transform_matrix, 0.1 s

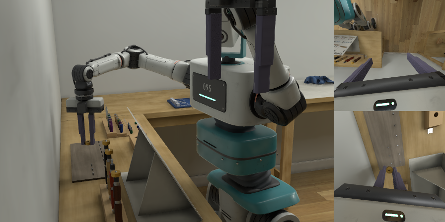R 461 -344 143, 0 0 -100, -86 51 0, 24. L 383 485 508, 0 0 -100, 0 100 0, 128. Base. Camera 770 1033 635, -41 -87 -27, -90 43 -2
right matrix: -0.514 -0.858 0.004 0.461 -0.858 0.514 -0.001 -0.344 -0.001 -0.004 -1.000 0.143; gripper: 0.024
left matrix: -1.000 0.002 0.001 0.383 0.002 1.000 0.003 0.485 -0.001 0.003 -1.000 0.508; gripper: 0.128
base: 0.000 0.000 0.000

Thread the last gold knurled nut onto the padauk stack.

right matrix: -0.189 -0.982 -0.005 0.459 -0.982 0.189 -0.001 -0.307 0.002 0.004 -1.000 0.171; gripper: 0.000
left matrix: -1.000 0.002 0.001 0.383 0.002 1.000 0.002 0.485 -0.001 0.002 -1.000 0.508
